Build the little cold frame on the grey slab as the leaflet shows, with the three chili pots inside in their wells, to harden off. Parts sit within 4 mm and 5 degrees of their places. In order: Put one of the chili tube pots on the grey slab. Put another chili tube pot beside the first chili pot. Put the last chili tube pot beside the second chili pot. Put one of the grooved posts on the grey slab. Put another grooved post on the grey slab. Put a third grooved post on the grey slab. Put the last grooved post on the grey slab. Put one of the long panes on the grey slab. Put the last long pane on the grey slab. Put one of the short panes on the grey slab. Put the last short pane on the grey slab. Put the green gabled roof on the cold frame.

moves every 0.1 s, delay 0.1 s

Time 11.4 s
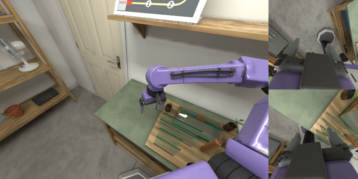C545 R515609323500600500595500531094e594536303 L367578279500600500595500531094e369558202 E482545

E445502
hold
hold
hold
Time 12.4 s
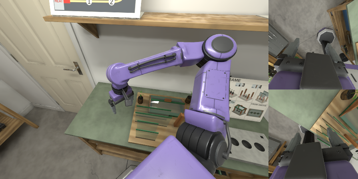C546 R485609324500600500580500560094e567536329 L359578235500600500580500560094e385558163 E463546

R524521543500500500495
R529525550e526532505
R531527554500499500495
R532528556
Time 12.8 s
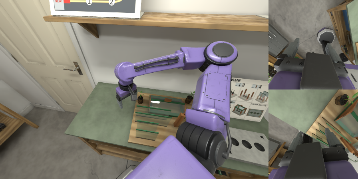C546 R491614336499600500580501560081e573543330 L359578235500600500580500560094e385558163 E463546

R532527557501499500494
R533528557501500499500
R533528556501500499496
R531528554e508521502
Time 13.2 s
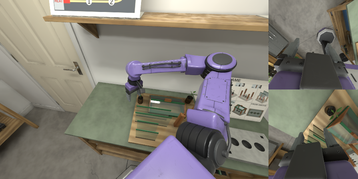C546 R500623353499600499580501561070e580552331 L358578235500600500580500560094e385558163 E463546

R529527551
R524524542
R518520531
R511513518
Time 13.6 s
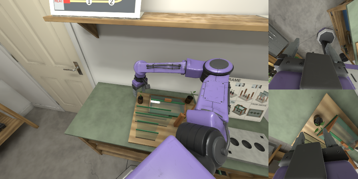C546 R510631369500600499580501561066e582558331 L358578235500600500580500560094e385558163 E463546

R505507509501500500497
R502502503501500500497
R500501501500500500500
R500500500
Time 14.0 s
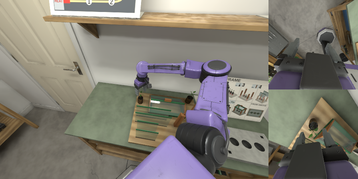C546 R512635374500600500579500561063e582559332 L359578235500600500580500560094e385558163 E463546

hold
hold
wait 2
R500512500
R500526500
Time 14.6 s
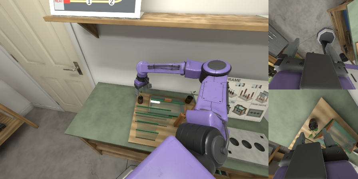C546 R512635374500600500579500561063e582559332 L359578235500600500580500560094e385558163 E463546

R501541500
R500548500
R500546500
R500539500501499500500e493512506
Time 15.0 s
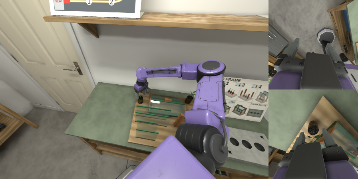C546 R512647374500600499580500561063e580561333 L359578235500600500580500560094e385558163 E463546

R500526500e495508504
R500516500
R500507500
hold
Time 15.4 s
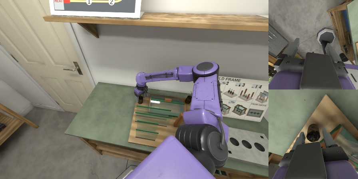C546 R512655374500600500579500561063e577563335 L359578235500600500580500560094e385558163 E463546

hold
R500500500500500500477
hold
hold
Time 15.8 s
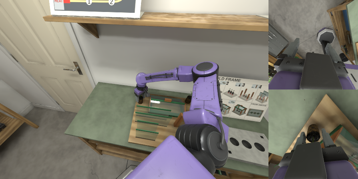C546 R512656374500600500579500561045e577563335 L359578235500600500580500560094e385558163 E463546

hold
hold
R500500500500500501494
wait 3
R500487500
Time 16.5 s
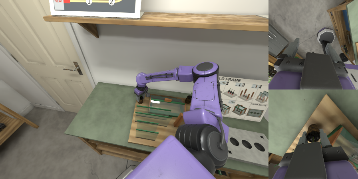C546 R512656374500600500579500561044e577564335 L358578235500600500580500560094e385558163 E463546

R501475501500498500500
R503464506500492500500
R505461510500485499500
R507464515500480499500
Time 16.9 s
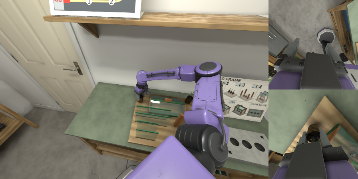C546 R513650374499600500578500563044e579562334 L359578235500600500580500560094e385558163 E463546

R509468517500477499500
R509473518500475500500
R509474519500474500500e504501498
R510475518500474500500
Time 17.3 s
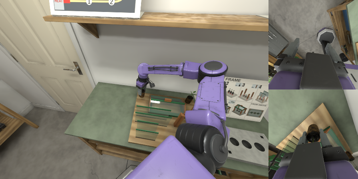C546 R515639379500600500561500579044e581561333 L359578235500600500580500560094e385558163 E463546

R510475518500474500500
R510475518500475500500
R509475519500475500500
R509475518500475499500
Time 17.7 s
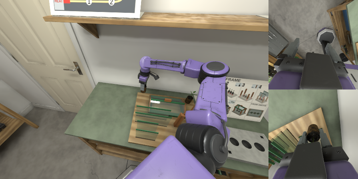C546 R518632385499600500536500593044e582561332 L358578235500600500580500560094e385558163 E463546

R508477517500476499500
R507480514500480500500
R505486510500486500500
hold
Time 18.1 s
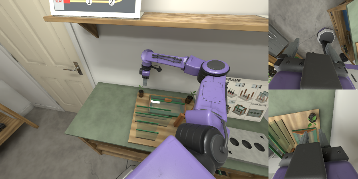C546 R521624390500600500511500599038e581559333 L359578235500600500580500560094e385558163 E463546

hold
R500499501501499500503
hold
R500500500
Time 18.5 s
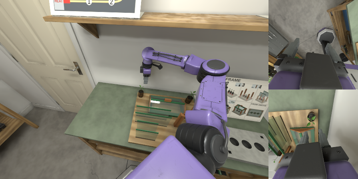C546 R521622392500600500505500600041e581559333 L359578235500600500580500560094e385558163 E463546

hold
R500500500500500500507
R496506500500502500500
R491513499500505500512
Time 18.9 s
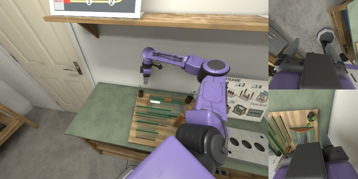C546 R521622392500600500504500600048e581559333 L358578235500600500580500560094e385558163 E463546

R486522498500508500500
R483528498499510500504
R484529498499510500500
R487526499500508500500
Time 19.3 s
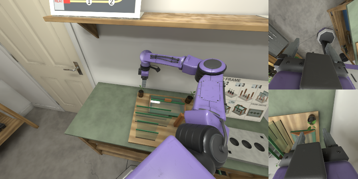C546 R518628391500600500511500599064e578559334 L358578235500600500580500560094e385558163 E463546

R492518499
hold
hold
hold
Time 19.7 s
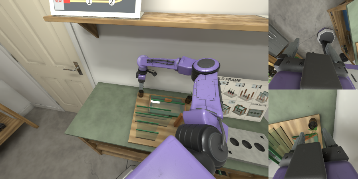C546 R515635391500600500518500598064e575559336 L359578235500600500580500560094e385558163 E463546

hold
R500513500
R499526500
R500541500
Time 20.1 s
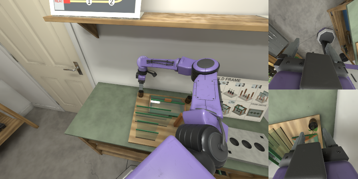C546 R514636391500600500518500598064e575560336 L359578235500600500580500560094e385558163 E463546

R500548501e489516508
R500546500e492516506
R500539500
R500526500
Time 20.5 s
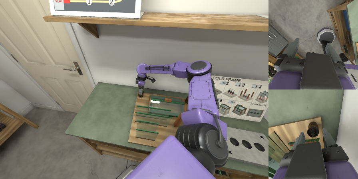C546 R514651391500600500518500598064e572564338 L359578235500600500580500560094e385558163 E463546

R500515500500500500500
R500507500
hold
R500501500
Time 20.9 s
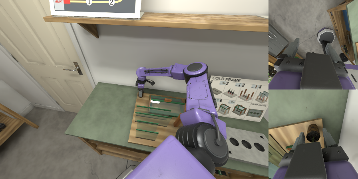C546 R514656391500600500518500598064e570566339 L359578235500600500580500560094e385558163 E463546

R500500500500500500476
hold
hold
hold
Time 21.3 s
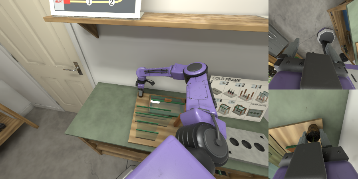C546 R514656391500600500518500598044e570566339 L359578235500600500580500560094e385558163 E463546

hold
R500500500500500500494
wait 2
R500488500
R501476501500498500500
R502462504500493501500
R503455507500487500500
R504454511500482500500
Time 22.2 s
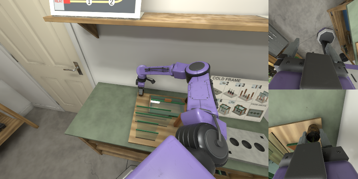C546 R515651391500600500516500599044e571564338 L359578235500600500580500560094e385558163 E463546

R504457514500479500500
R505460515500477500500e500494499
R505462515500477500500e500496499
R505463515500477500500
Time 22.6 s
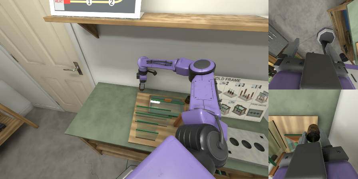C546 R516637395500600500495500600044e573561337 L359578235500600500580500560094e385558163 E463546

R506465514500478500500
R505471512500482499500
R503477509500486500500
hold
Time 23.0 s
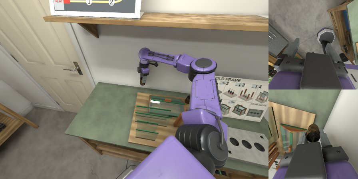C546 R517626400500600500471500596044e572559337 L358578235500600500580500560094e385558163 E463546

hold
hold
hold
R500499500
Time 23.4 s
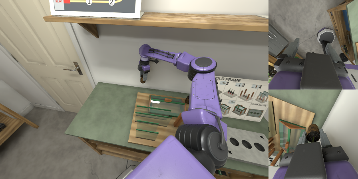C546 R518622401500600500465500594044e571559337 L358578235500600500580500560094e385558163 E463546

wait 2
B500500496
B500500488
B500500478
R502500500 B500500469
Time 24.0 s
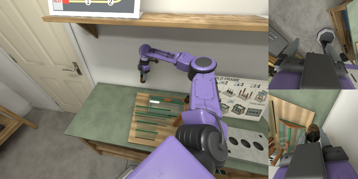C546 R518622401500600500465500594044e571559337 L359578235500600500580500560094e385558163 E463546

L501499502 B500500461
R502500500 B500500453
R502500500 B500500446
B500500439
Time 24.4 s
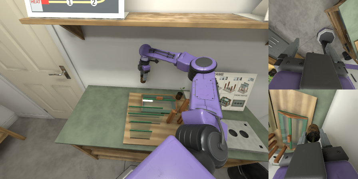C546 R518622401500600500465500594044e571559337 L358578235500600500580500560094e385557163 E463546

L501500501 B500500434
B500500429
R501500500 B500500425
B500500421
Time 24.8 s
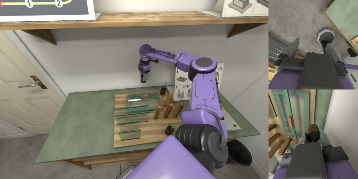C546 R518622401500600500465500594044e572559337 L359578235500600500580500560094e385557163 E463546

B499500419
R501499499 B499500417
R501499499 B500500416
B500500417
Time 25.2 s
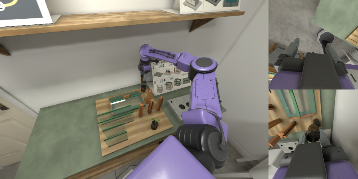C546 R519622401500600500465500594044e572559337 L359578235500600500580500560094e385557163 E463546

B500500419
B500500422
B500500425
B500500430
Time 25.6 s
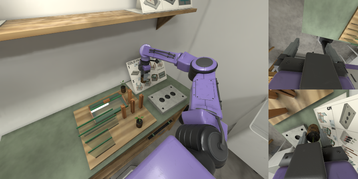C546 R519622401500600500465500594044e572559337 L359578235500600500580500560094e385557163 E463546

B500500435
B500500441
B500500447
R499499499 B500500455
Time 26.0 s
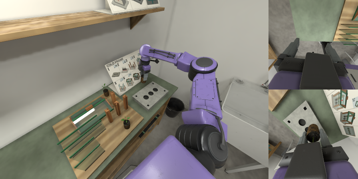C546 R519622401500600500465500594044e572559337 L359578235500600500580500560094e385557163 E463546

L500500498 B499500463
R498499499 B499500471
B500500480
L499500498 B500500489
